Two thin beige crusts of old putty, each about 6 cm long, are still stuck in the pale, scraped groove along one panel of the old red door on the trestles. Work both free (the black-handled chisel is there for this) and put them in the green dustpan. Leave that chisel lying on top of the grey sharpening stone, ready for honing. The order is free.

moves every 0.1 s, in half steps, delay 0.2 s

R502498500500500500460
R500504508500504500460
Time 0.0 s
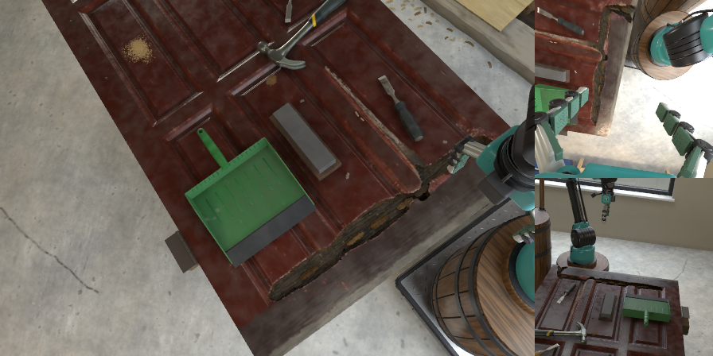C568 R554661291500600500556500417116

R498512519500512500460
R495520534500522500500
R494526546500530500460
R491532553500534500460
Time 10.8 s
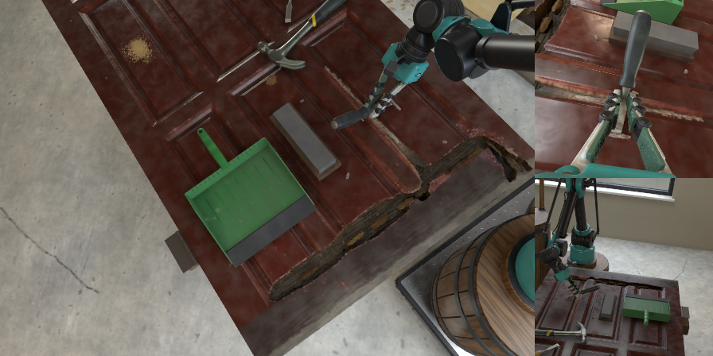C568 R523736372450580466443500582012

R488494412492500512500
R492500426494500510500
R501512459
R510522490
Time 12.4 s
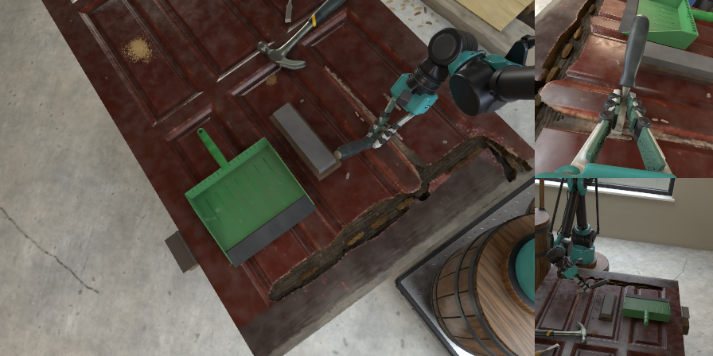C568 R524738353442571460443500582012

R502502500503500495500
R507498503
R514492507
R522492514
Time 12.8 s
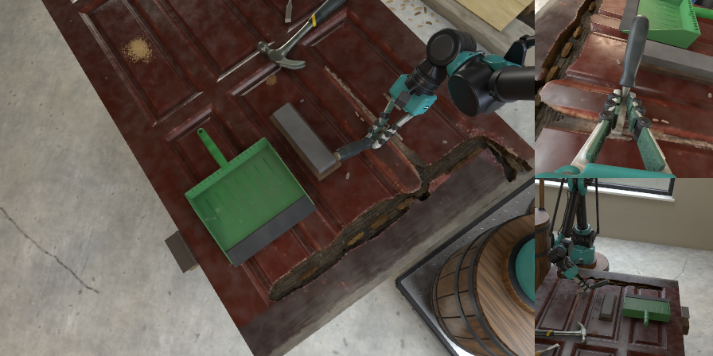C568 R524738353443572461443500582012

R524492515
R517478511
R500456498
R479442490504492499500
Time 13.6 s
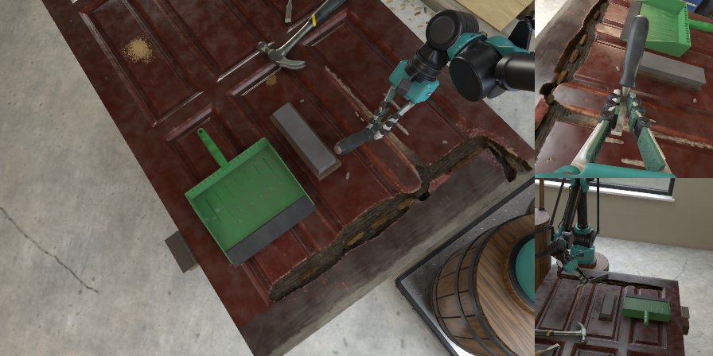C568 R523726354447575460438499579012

R464494506514468499500
R464494506514468499500
R465494508514468499500
R465494508514468499500
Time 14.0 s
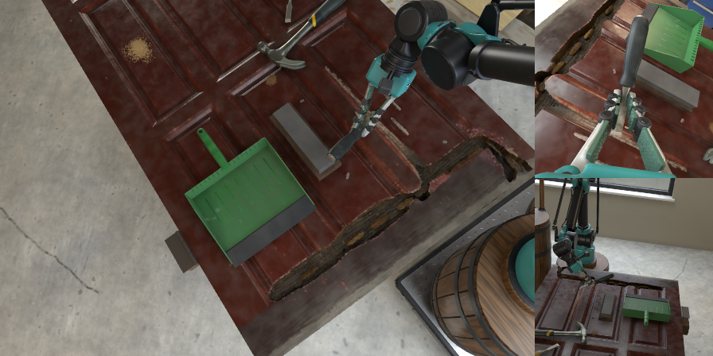C568 R515724356458580457422492562012

R466494506514468499500
R466494506516468498500
R465494508516468498500
R465494508514468499500
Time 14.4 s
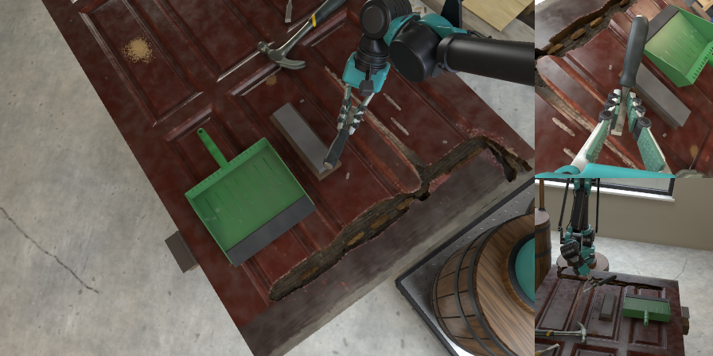C568 R507724357470585457409488539012

R465496508514470499500
R465494508516470496500
R465494508516468496500
R465494508514468499500
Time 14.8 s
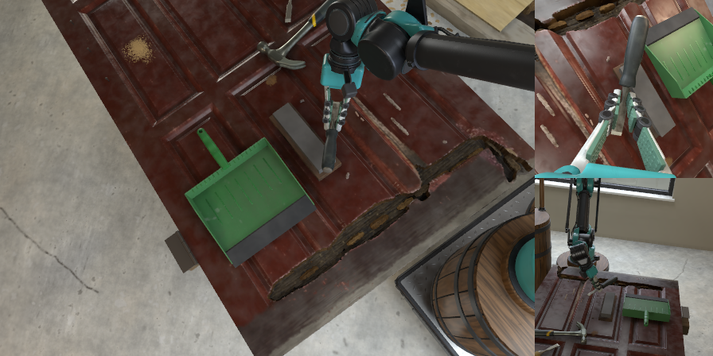C568 R498723359482590461402487514012

R464494506514468499500
R464494506516468498500
R465494508516468496500
R465494508514468497500
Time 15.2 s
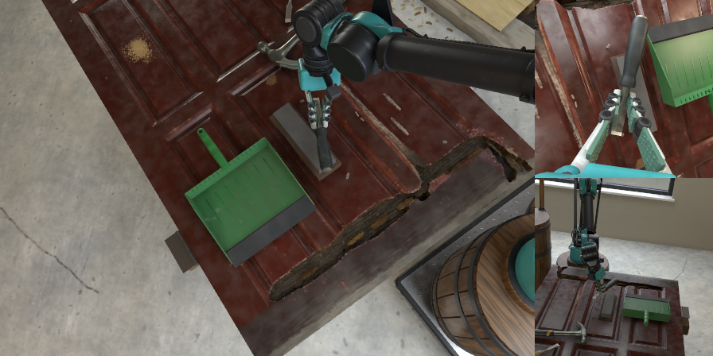C568 R490723361493595468401489488012

R463494508514468499500
R465494508514468499500
R467496507514470499500
R473502506512476499500
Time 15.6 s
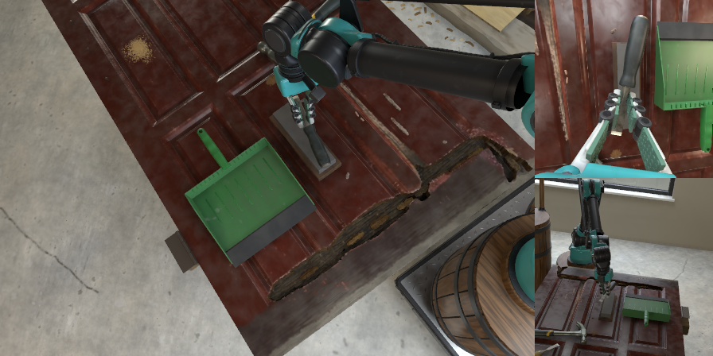C568 R482722363502598479408494462012

R480512504510482498500
R490524502506490499500
R498532500
R502532500
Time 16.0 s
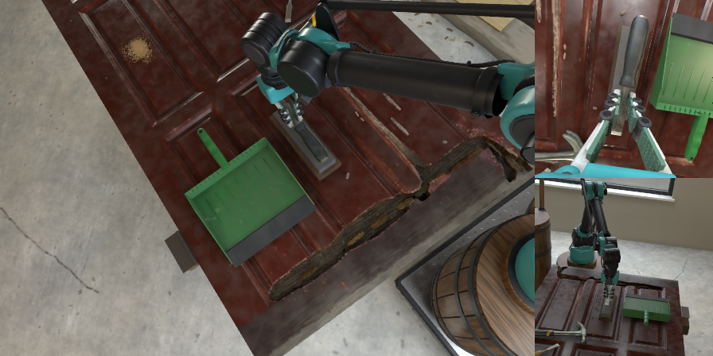C568 R475724365507599489416500445012

R502528500
R502514498
hold
hold
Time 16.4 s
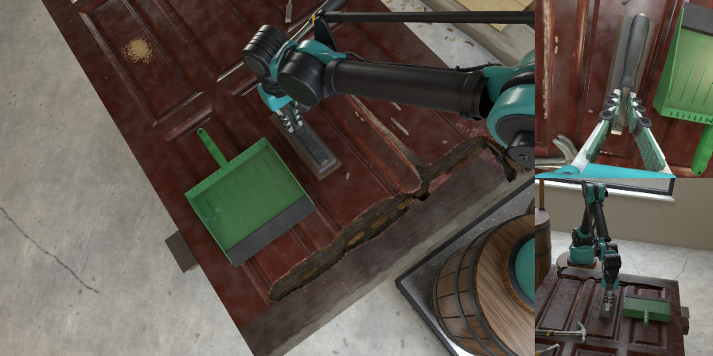C568 R475731365507599489417500444012

R502498500
R502498500500498500528
hold
hold
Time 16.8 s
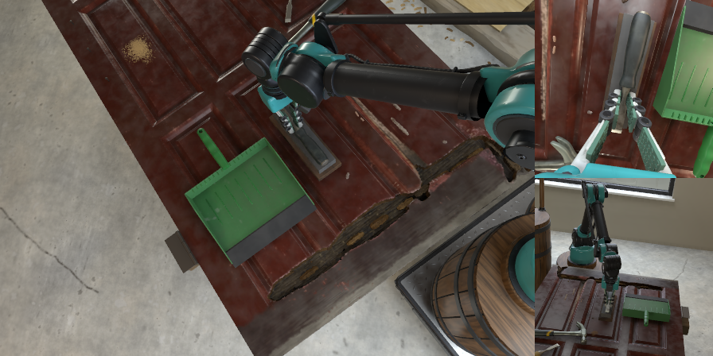C568 R475732365507599490417500444012

hold
hold
hold
hold
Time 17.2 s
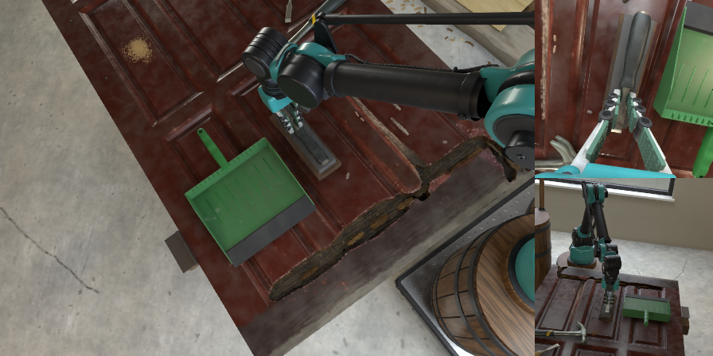C568 R475732365507599490418500443016

hold
R502496500
R502474500
R504452499500502500538
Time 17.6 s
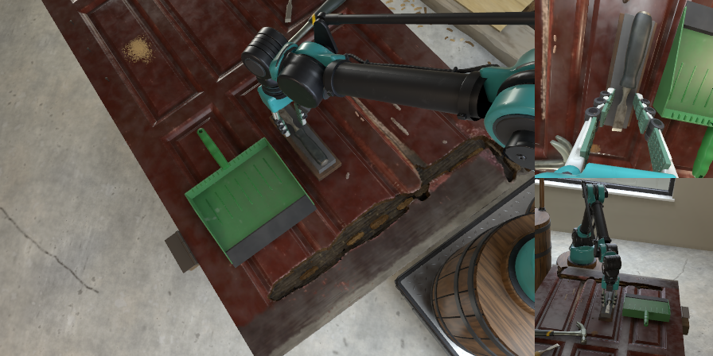C568 R475732365507599490418500443040

R516446498502512500500
R531454499502522500500
R543472499502530500500
R549488497504534501500
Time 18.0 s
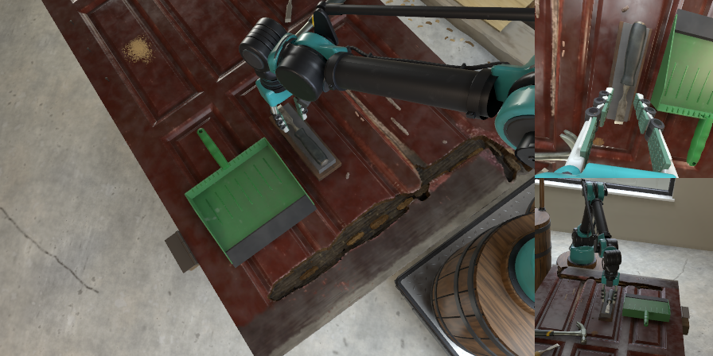C568 R476724365507599490415501447040

R551496499504536501500
R551496499504536499500
R551498499502536498500
R551498499502536500500
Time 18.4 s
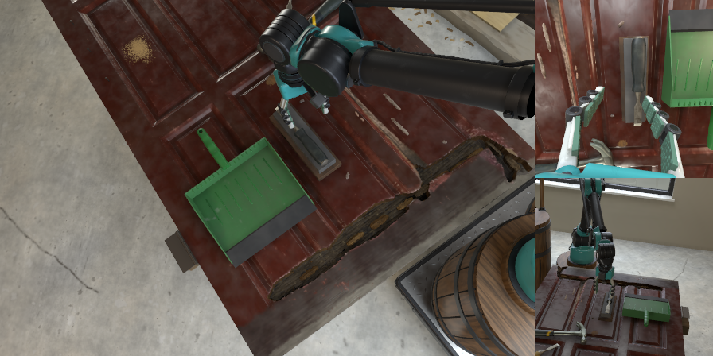C568 R486721365504599491405501469078

R551496497504536499500
R551496497504536499500
R551498499504536499500
R551498499504536499500
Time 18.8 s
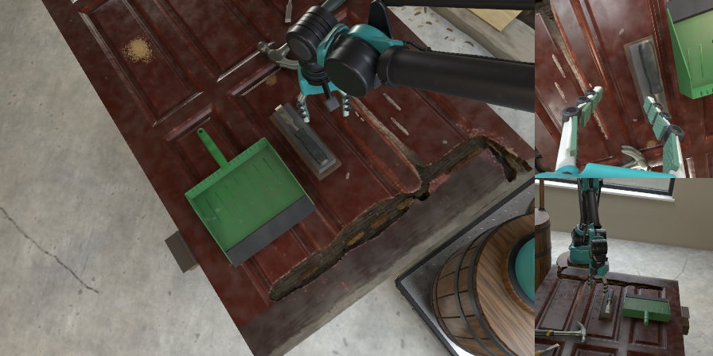C568 R497721364502600492400502497078

R549496499502536498500
R551498499502536498500
R552504496504536499500
R555512498504536499500
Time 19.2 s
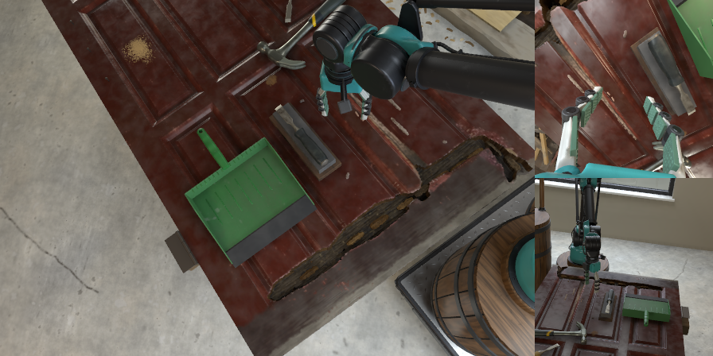C568 R507721364501600494403503525078

R559520499504536499500
R561526499504536499500
R561526497504536499500
R561528499504536499500
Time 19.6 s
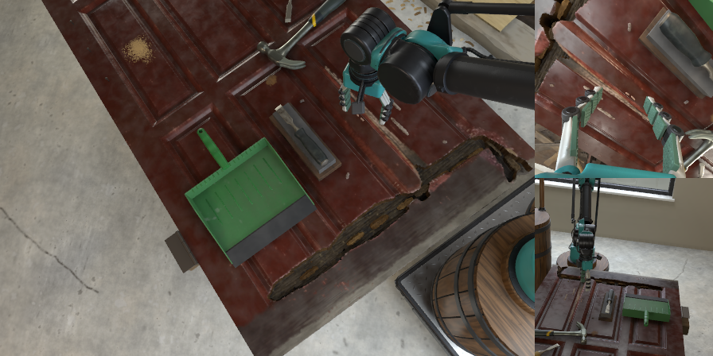C568 R519724364500600496414502551078

R561528499502536500500
R557526497502534498500
R545520498502526498500
R533514499502518500500
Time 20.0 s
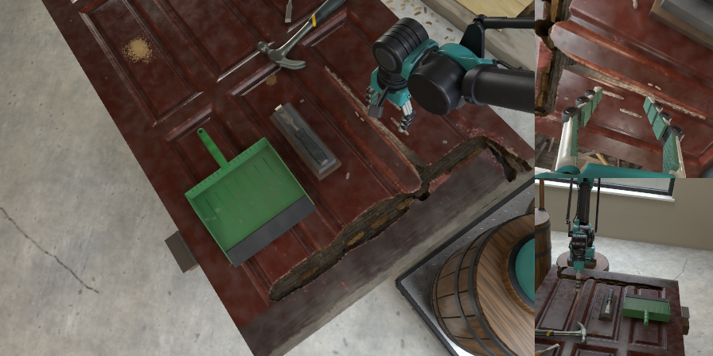C568 R533731364499600498432501573078

R518506498502510500500
hold
hold
R499508496
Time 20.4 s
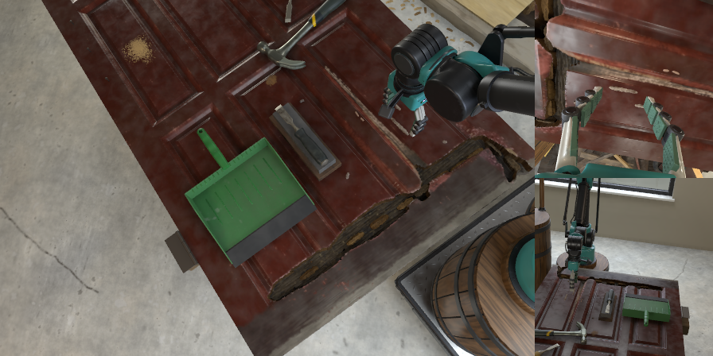C568 R540735364499600500444500583078

R497520495500498500500
R497524497
R500524498
R500522498
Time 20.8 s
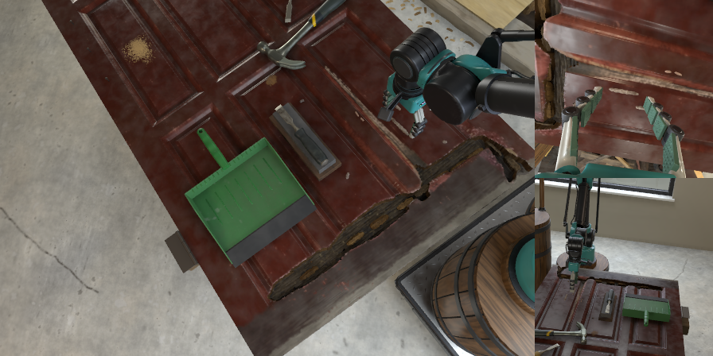C568 R539738363500600500443500582078

R500518498
hold
R502500500
R503498497500500500476
